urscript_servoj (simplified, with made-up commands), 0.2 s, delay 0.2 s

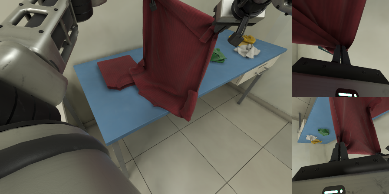R joints 104 -14 -93 42 -94 48 -156, 629 193 1211, 60 48 -64, -62 78 0, 4. L joints 112 46 -113 48 -133 43 -117, 700 569 1284, 75 59 -29, -62 78 0, 5. Torso joints 488. Base. Head 42 45. Camera 100 55 1364, 52 47 -71, 67 -74 0
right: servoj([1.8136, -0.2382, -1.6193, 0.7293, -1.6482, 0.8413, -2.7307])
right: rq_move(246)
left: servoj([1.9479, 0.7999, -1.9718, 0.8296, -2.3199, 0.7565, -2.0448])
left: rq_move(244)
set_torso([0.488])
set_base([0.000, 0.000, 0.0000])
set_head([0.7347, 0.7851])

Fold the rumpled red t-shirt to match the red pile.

right: servoj([1.8140, -0.2363, -1.6195, 0.7327, -1.6489, 0.8405, -2.7293])
right: rq_move(255)
left: servoj([1.9481, 0.7996, -1.9722, 0.8299, -2.3221, 0.7581, -2.0423])
left: rq_move(248)
set_base([0.000, 0.000, 0.0001])
set_head([0.7330, 0.7859])
